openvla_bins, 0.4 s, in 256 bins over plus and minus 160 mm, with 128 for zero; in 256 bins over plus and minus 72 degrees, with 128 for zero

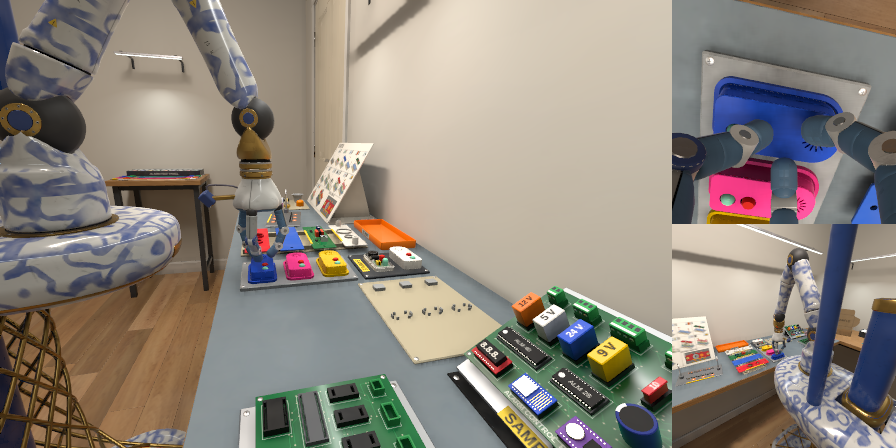R -151 56 610, -1 96 26, 7 -26 96, 22, tips 0 -17 147, 19 10 146, -16 10 146. Base. Camera 265, 2 -97 -26

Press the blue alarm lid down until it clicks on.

128 128 129 128 130 128 16 128 133 128 126 127 128 132 126 128 128 128 128
